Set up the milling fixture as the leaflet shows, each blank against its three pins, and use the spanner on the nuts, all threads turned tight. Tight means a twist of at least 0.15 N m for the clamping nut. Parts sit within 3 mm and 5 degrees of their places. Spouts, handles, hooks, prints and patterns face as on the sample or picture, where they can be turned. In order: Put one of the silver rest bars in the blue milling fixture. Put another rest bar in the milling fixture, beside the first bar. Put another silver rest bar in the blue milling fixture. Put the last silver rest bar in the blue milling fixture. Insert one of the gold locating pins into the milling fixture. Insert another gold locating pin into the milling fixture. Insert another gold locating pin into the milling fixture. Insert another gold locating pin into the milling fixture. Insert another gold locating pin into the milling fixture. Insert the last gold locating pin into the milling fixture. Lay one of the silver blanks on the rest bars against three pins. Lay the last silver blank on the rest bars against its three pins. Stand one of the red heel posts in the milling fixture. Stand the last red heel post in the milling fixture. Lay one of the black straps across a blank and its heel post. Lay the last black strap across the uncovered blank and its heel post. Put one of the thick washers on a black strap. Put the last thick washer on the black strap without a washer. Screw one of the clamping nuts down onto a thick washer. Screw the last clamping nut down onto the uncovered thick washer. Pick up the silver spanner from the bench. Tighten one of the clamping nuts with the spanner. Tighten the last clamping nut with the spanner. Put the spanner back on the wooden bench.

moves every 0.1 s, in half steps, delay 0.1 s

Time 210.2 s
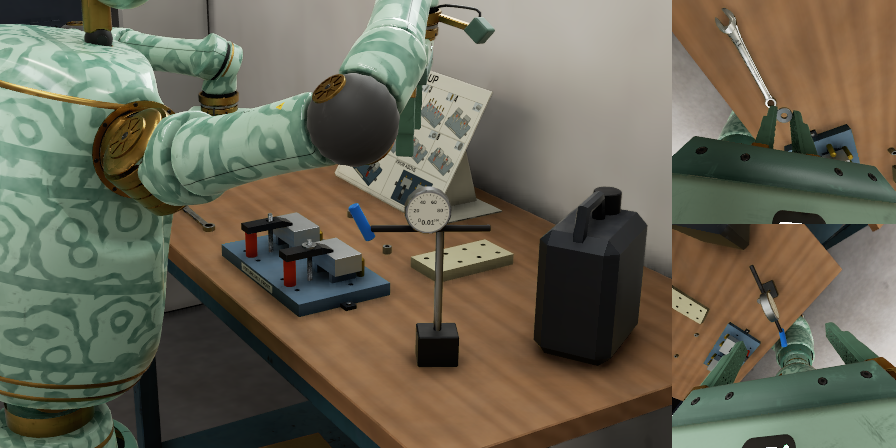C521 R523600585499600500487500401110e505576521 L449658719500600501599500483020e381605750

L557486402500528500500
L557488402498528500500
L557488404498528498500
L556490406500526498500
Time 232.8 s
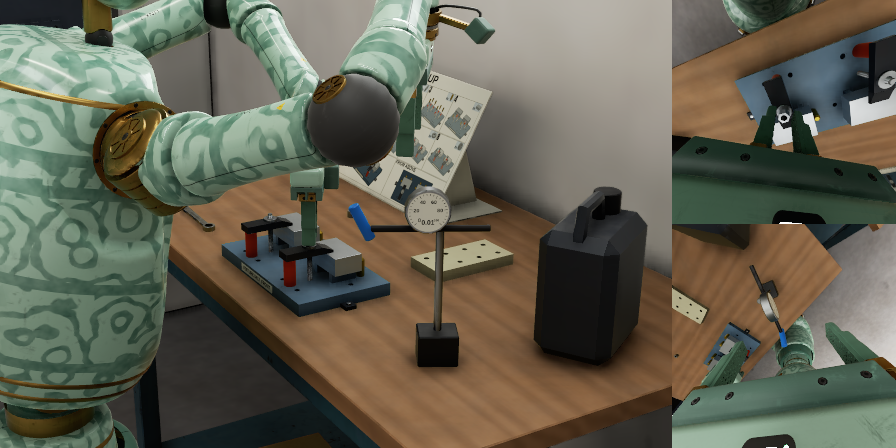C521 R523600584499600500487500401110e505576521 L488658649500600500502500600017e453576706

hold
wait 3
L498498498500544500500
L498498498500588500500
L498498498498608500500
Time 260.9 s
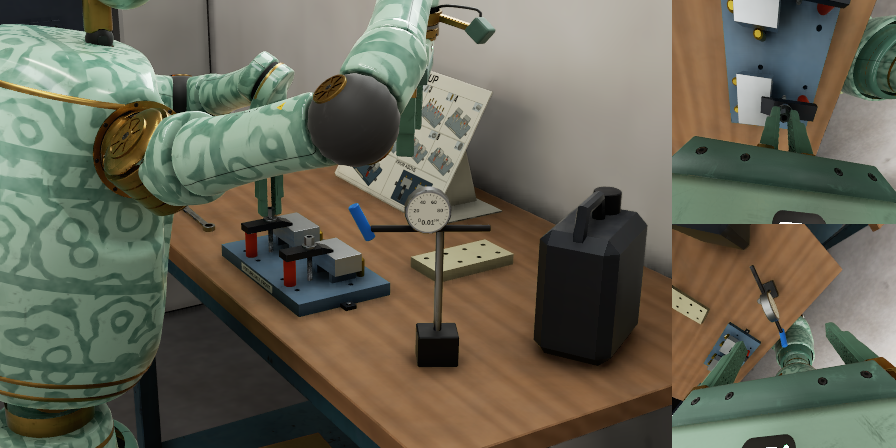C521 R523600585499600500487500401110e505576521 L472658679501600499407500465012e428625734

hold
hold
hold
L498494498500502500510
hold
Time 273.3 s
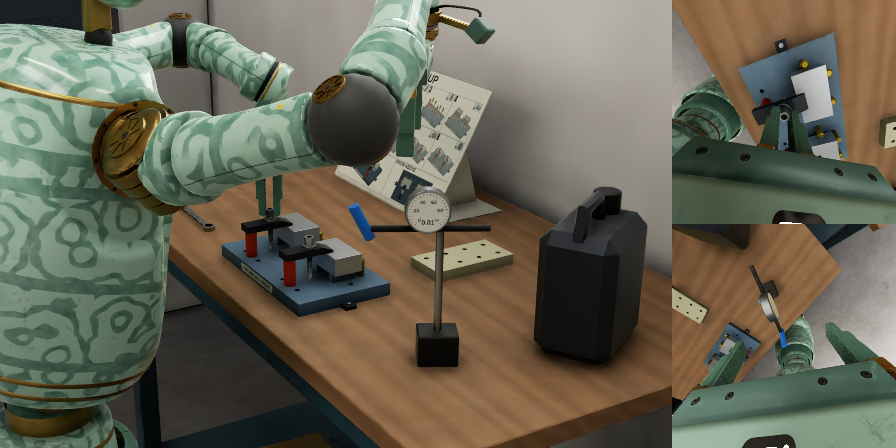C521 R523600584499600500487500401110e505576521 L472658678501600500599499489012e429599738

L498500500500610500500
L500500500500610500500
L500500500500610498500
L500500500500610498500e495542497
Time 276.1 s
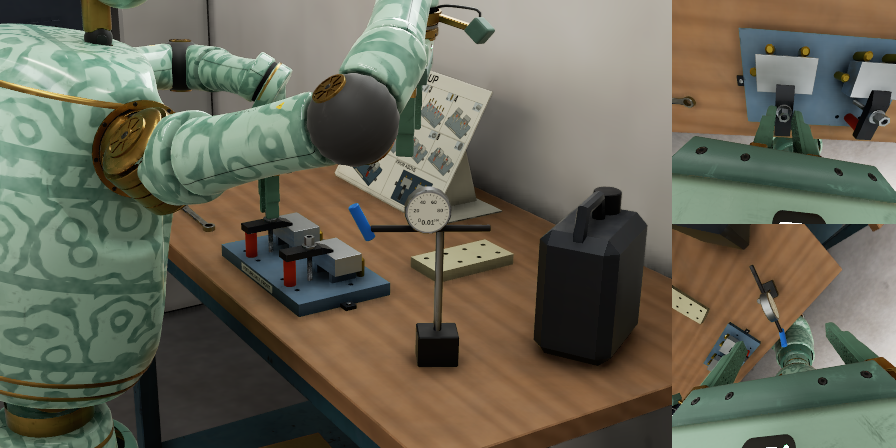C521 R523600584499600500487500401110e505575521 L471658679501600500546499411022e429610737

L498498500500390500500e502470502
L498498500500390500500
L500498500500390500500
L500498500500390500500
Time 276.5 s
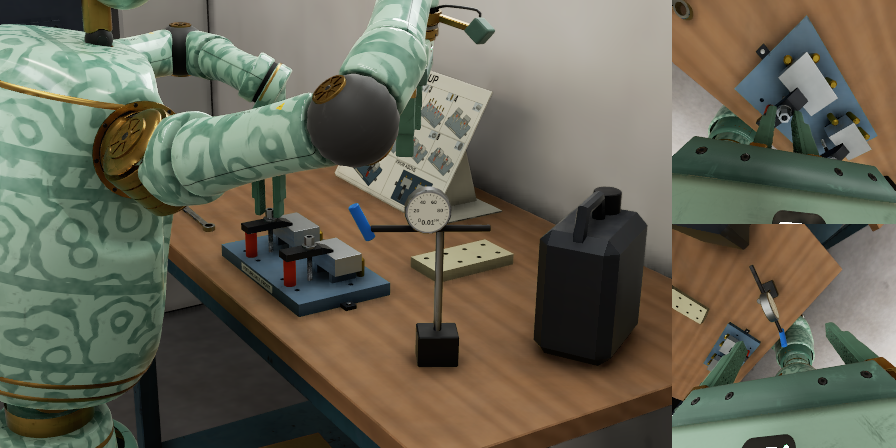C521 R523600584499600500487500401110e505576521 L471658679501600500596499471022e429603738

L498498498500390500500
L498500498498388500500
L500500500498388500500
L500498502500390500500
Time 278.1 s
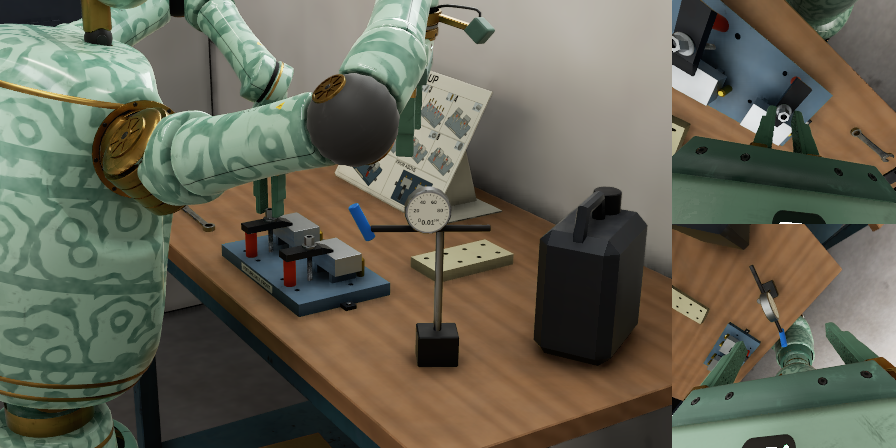C521 R523600584499600500487500401110e505576521 L472658679501600500418501558022e430576732

L498498498
hold
hold
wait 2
L498498500500544500500
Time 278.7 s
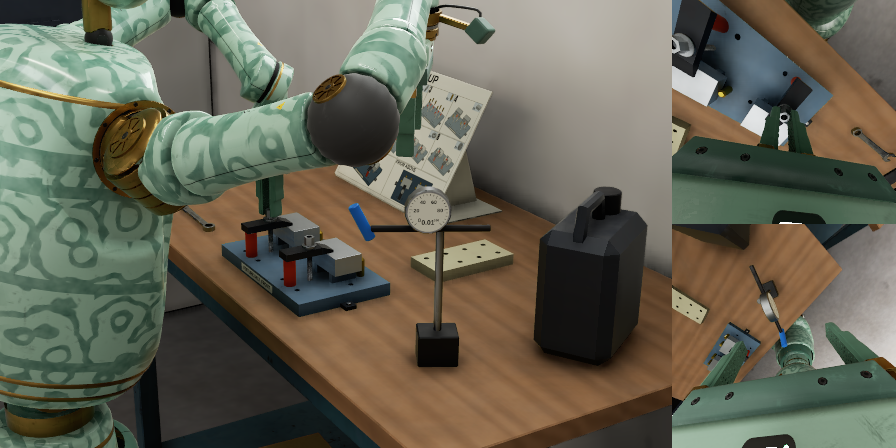C521 R523600584499600500487500401110e505576521 L472658679501600500419501559013e430576732

L498498500500588500500e497534515
L498498500500608500500
L498498500500610500500
L498498500500610500500
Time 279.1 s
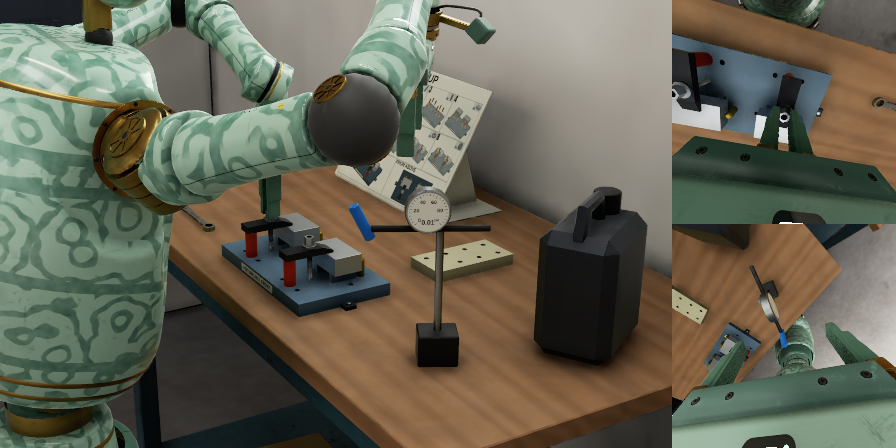C521 R523600584499600500487500401110e505575521 L472658679500600500457500590013e430581734

L498498500500610500500
L498498500500610500500
L498500500500612500500
L498500500500612500500
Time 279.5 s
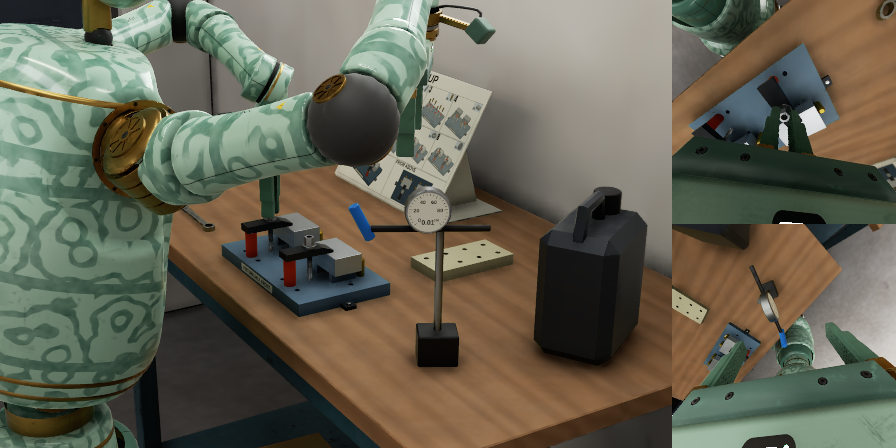C521 R523600584499600500487500401110e505575521 L472658679500600500536500593013e430588736

L498500500500610500500e499540506
L498500500502610500500
L498500500502610498500
L498500500500610498500
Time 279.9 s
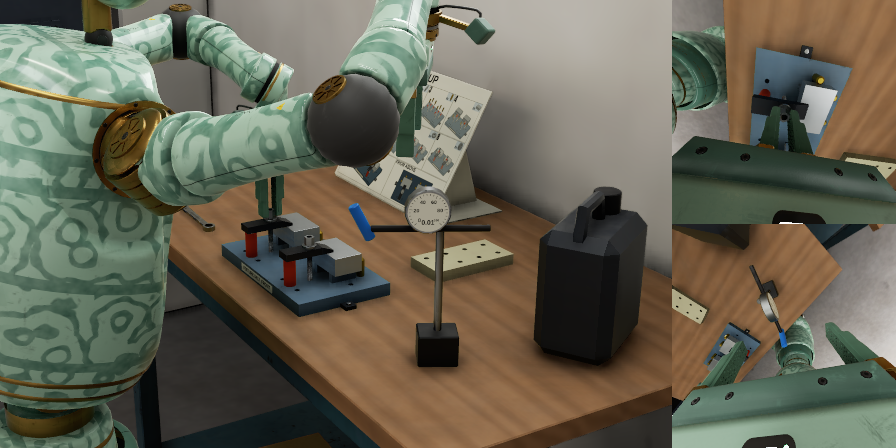C521 R523600584499600500487500401110e505576521 L472658678500600500592500539012e430596737

L498500500500610500500
L498500500500610500500
L498500500500610500500e498540500
L500500500500610500500
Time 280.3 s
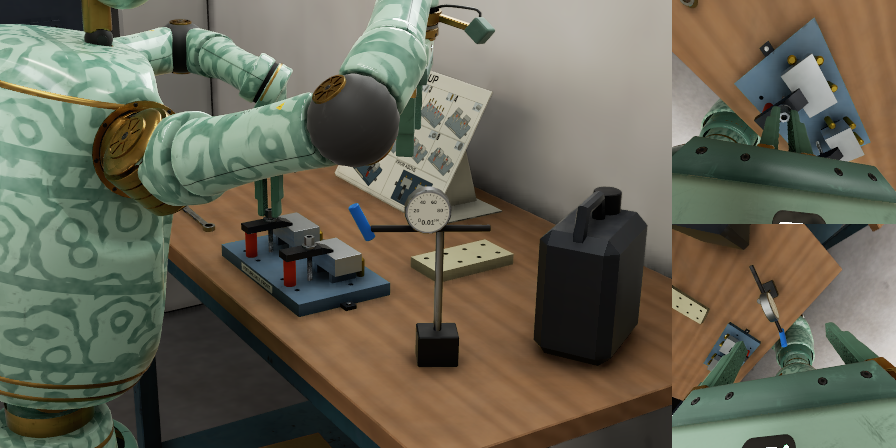C521 R523600584499600500487500401110e505576521 L471658679501600500592499461012e429603738

L500500500500610500500
L500500500500610498500
L500500500500610498500
L500500500500610498500e499540492
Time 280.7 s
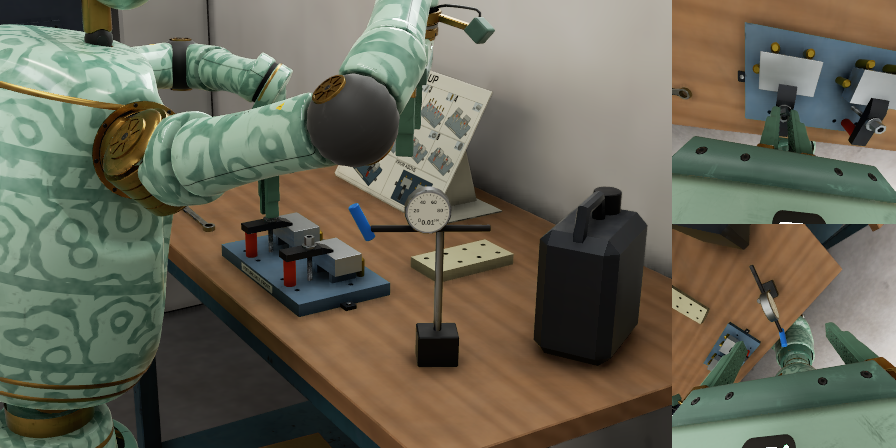C521 R523600584499600500487500401110e505576521 L471658679501600500536499407012e429610737

L500500498500610498500
L500500498500610498500
L500500498500610498500
L500500498500610498500e499542486
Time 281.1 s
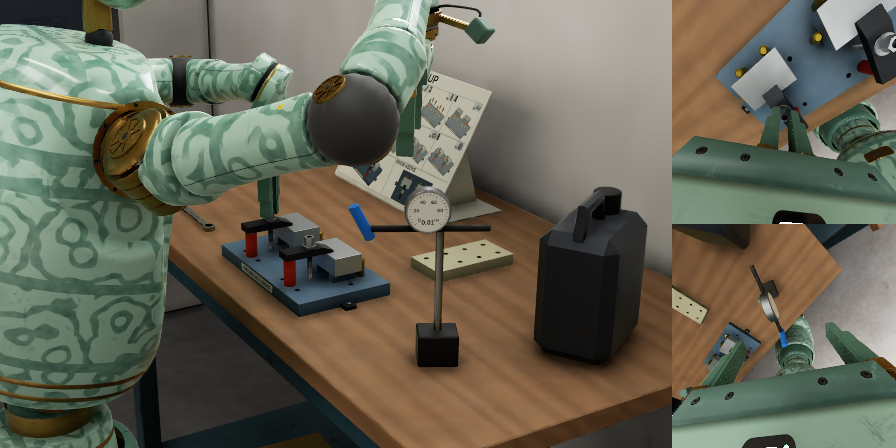C521 R523600585499600500487500401110e505576521 L471658679501600500458500409012e428618736

L500500498500604498500
L499500496500566498500
L499500496500526500500
hold
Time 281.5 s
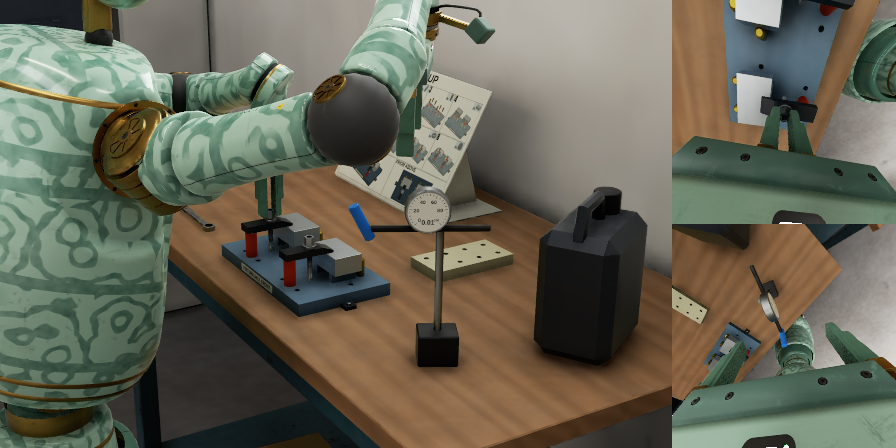C521 R523600585499600500487500401110e505576521 L471658679501600499410501456012e428624734

hold
L499498496500498500510
hold
hold
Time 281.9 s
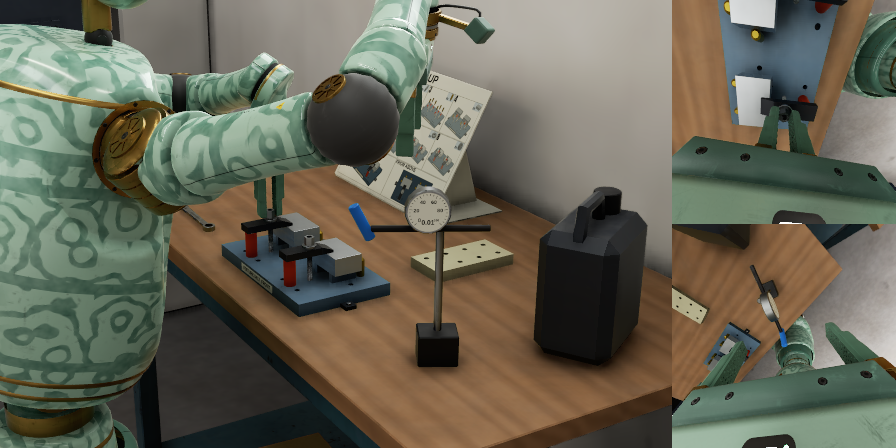C521 R523600585499600500487500401110e505576521 L472658679501600499409501458022e428624734

L498500500
L498500500500492500500
L498500500500454500500
L500498500500414500500e500476508
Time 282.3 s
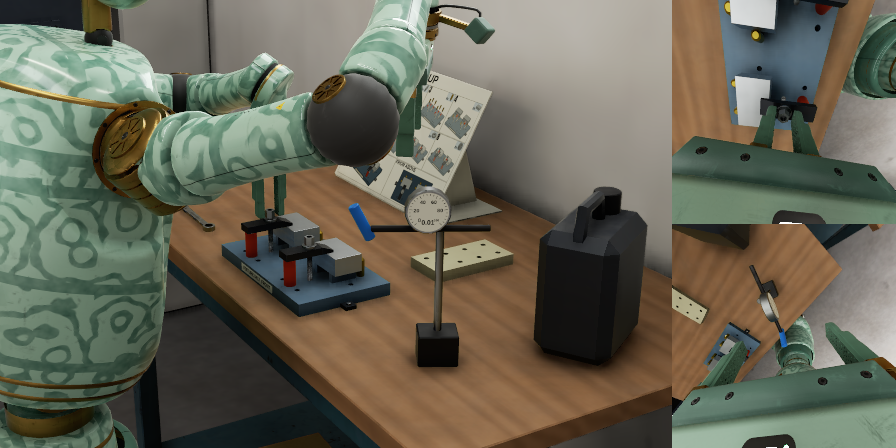C521 R523600584499600500487500401110e505576521 L471658679501600499410501456022e428624734

L500498500500394500500
L498500500500390498500
L498500500500390498500
L500498498498390500500
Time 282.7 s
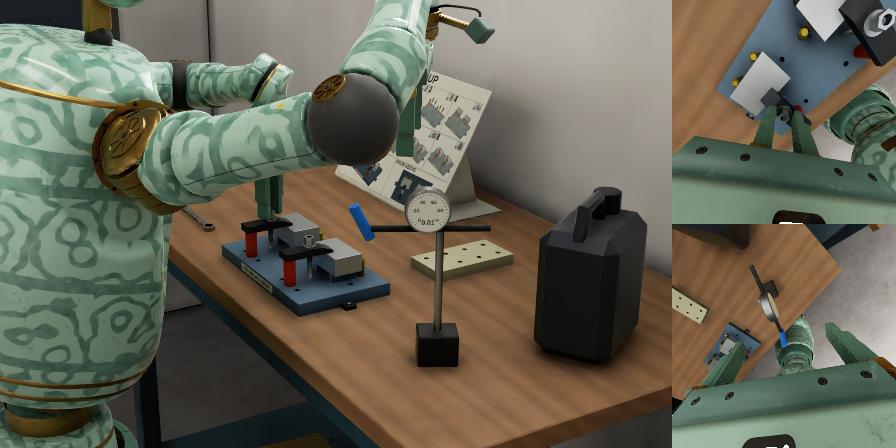C521 R523600584499600500487500401110e505576521 L472658679501600500459500409022e428618736

L500498500498390500500
L500498500500390500500e503468504
L498498500500390500500
L498498498500388500500
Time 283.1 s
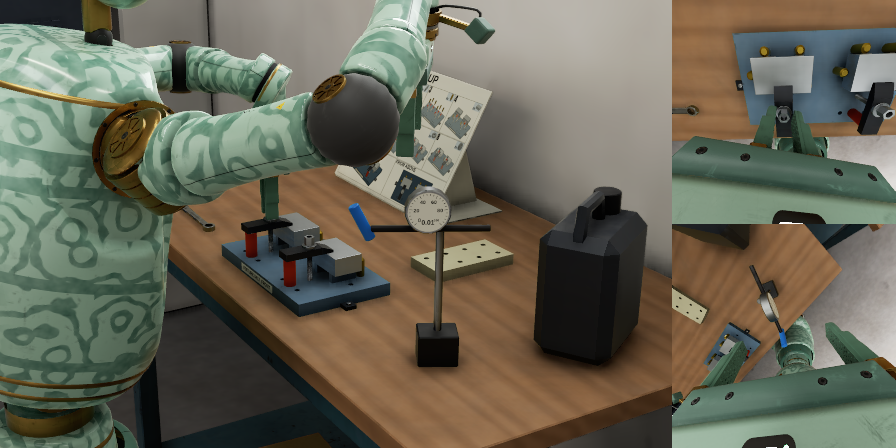C521 R523600584499600500487500401110e505576521 L472658679502600500537499407022e429610737

L498500500500388500500
L500500500500390500500
L500498500498390500500
L500498500498390500500e500472500
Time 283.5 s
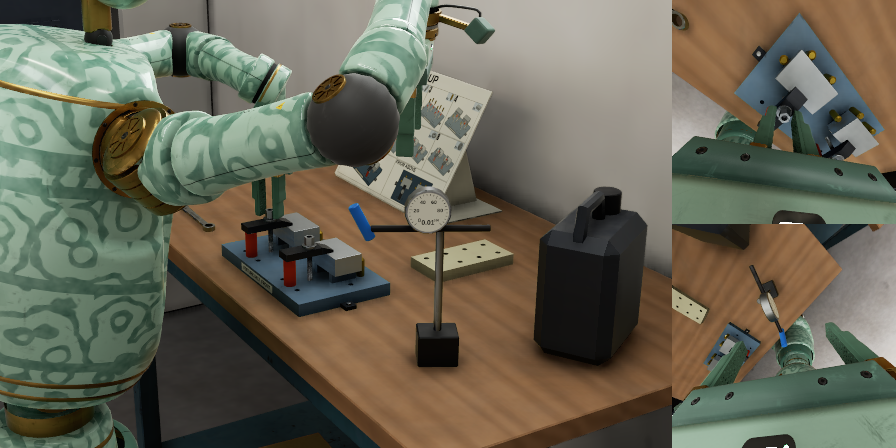C521 R523600584499600500487500401110e505576521 L471658679501600501593499463022e429602738

L500498500500390500500
L498498500500390500500
L498498500500390500500
L498500500500390500500
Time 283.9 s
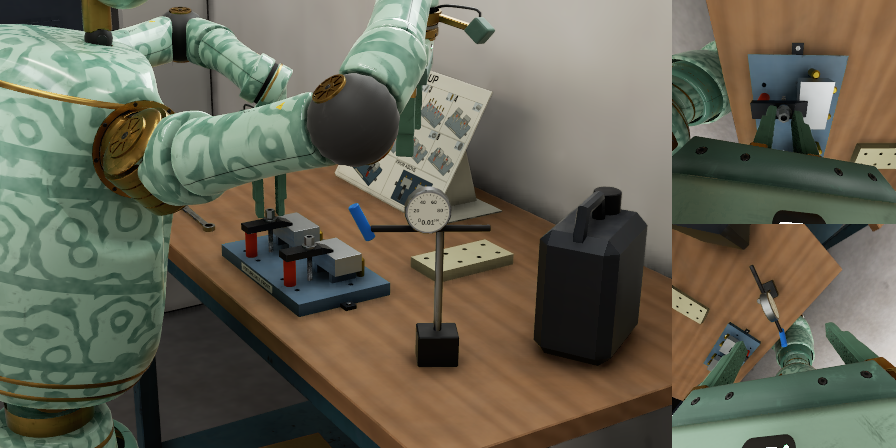C521 R523600584499600500487500401110e505576521 L472658679501600500591499541022e429595737

L500500500500390500500
L500498500498388500500
L500498498498388500500
L498498498500390500500
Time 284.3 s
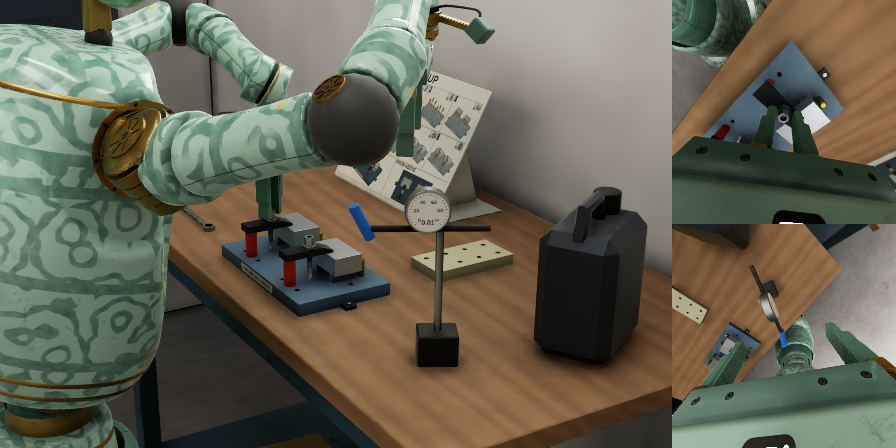C521 R523600584499600500487500401110e505576521 L472658679501600500533500594022e430588736

L498498500500390500500e500472492
L500498500500390500500
L500498500498390500500
L500498500498396500500
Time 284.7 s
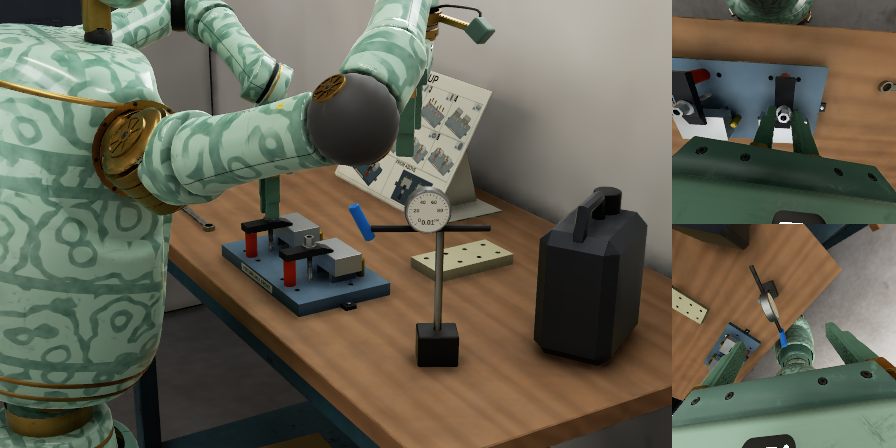C521 R523600584499600500487500401110e505575521 L472658679500600500455500589022e430581734

L498498500500434500500
hold
hold
L500500500500500498488
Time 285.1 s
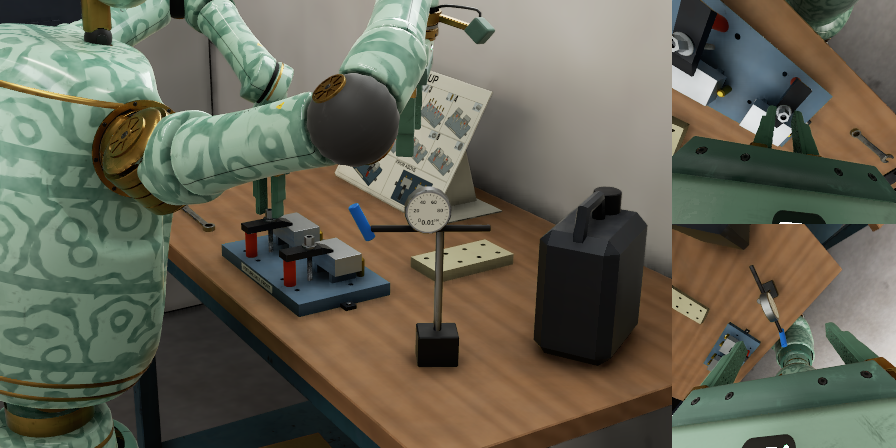C521 R523600584499600500487500401110e505575521 L471658679500600499418501557022e430577732

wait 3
L498500500500500500497
hold
hold
L498500500500546500500
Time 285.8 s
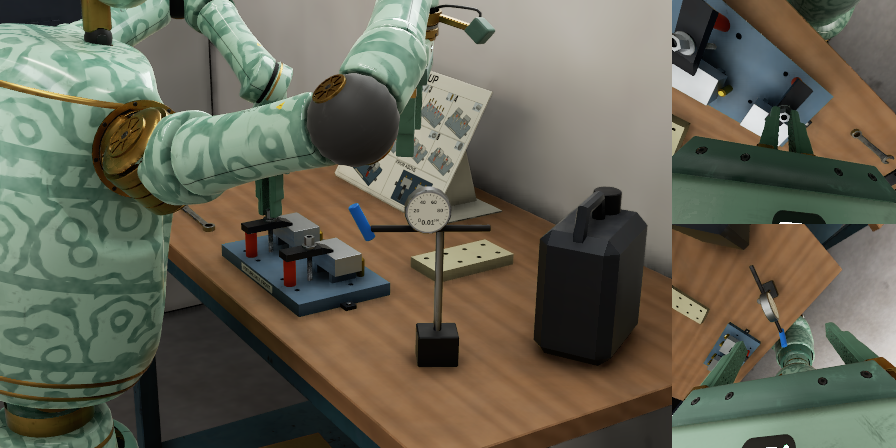C521 R523600584499600500487500401110e505575521 L472658679501600499418501557013e430577732

L498500500500590500500
L498500500500610500500
L498500500502612500500
L498500500502612500500
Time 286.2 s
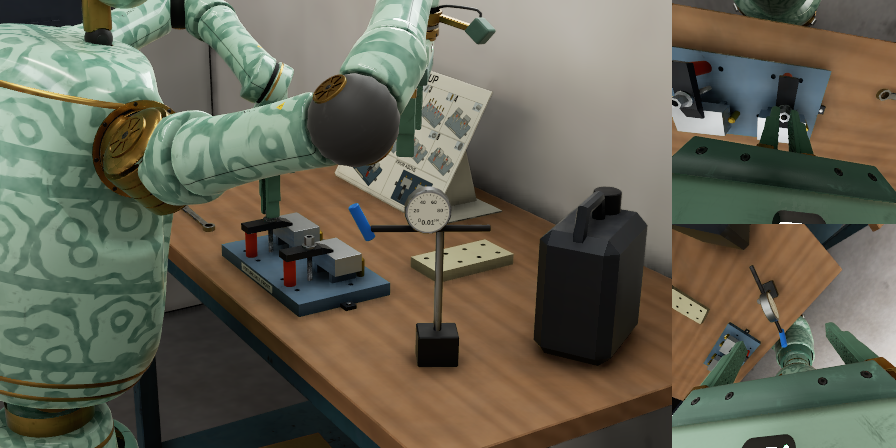C521 R523600584499600500487500401110e505575521 L472658679501600499466501594013e430581734

L498500500500610500500
L498500500500610500500e500538508
L498500500502610500500
L498500500502612500500
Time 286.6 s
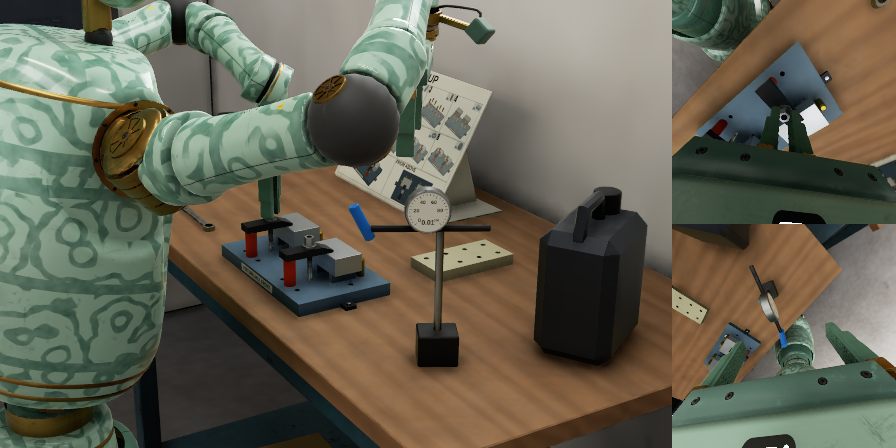C521 R523600584499600500487500401110e505576521 L472658679501600500544500590013e430588736

L498500500500612500500
L498500500500610500500
L498500500502610500500e499540504
L498500500502610500500
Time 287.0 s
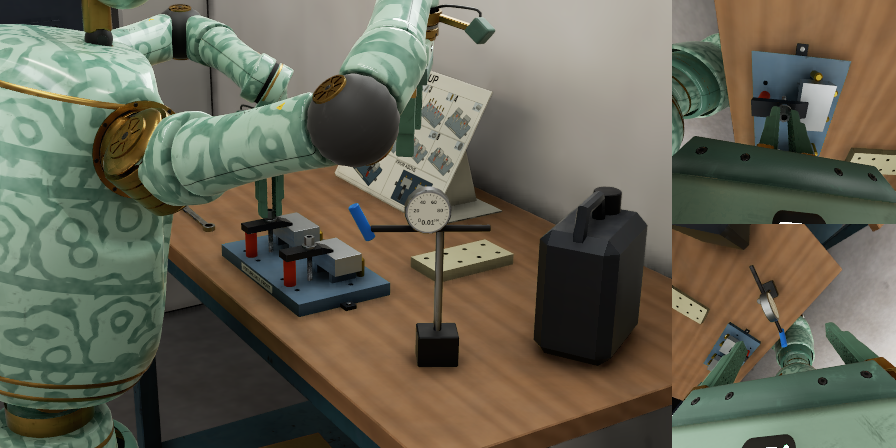C521 R523600584499600500487500401110e505576521 L472658678501600500595499530013e429595737

L498500500500612500500
L498500500500612500500
L500500500500610500500
L500500500500610498500
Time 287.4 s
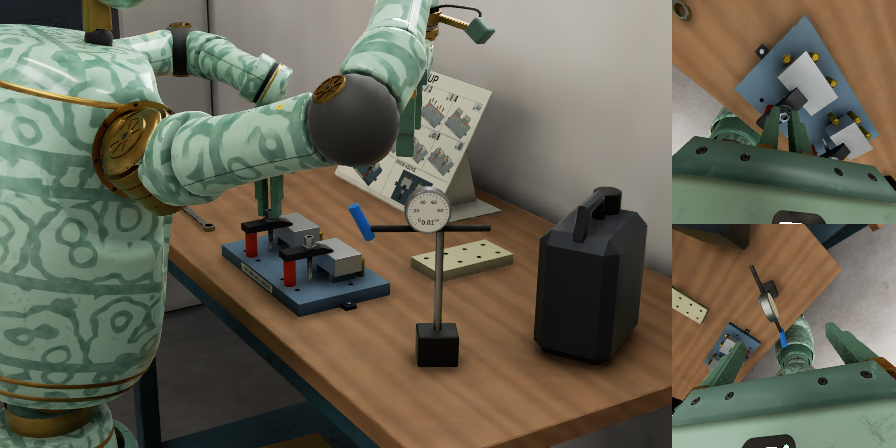C521 R523600584499600500487500401110e505576521 L472658679501600500587499451013e429603738

L500500500500610498500
L500500500500612500500e497540496
L500500498500612500500
L500500498500610498500
